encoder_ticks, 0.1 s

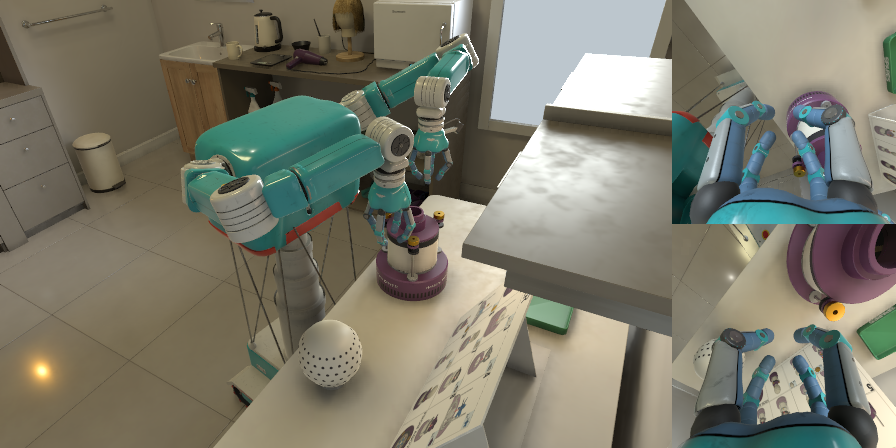R joints 103 44 -66 92 -74 100 -120, 455 -105 219, -1 1 -100, 98 21 0, 34, tips 0 -24 123, 23 0 123, 0 24 123, -24 0 123. L joints 115 65 -83 119 -62 85 102, 371 174 213, 2 -1 -100, 90 44 1, 32, tips 0 23 123, 23 0 123, 0 -23 123, -22 0 123. Torso joints 346. Base. Camera 945 -754 783, -59 59 -55, 74 67 -6
3214,2550,1294,3097,1207,3191,684,34,0,-24,123,23,0,123,0,24,123,-24,0,123,3360,2793,1100,3402,1338,3018,3208,32,0,23,123,23,0,123,0,-23,123,-22,0,123,346,0,0,2048

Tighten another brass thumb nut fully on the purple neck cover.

3258,2458,1272,2995,1207,3186,681,34,0,-24,123,23,0,123,0,23,123,-24,0,123,3382,2850,1067,3467,1350,2993,3458,32,0,23,123,22,0,123,0,-22,123,-22,0,123,346,0,0,2048
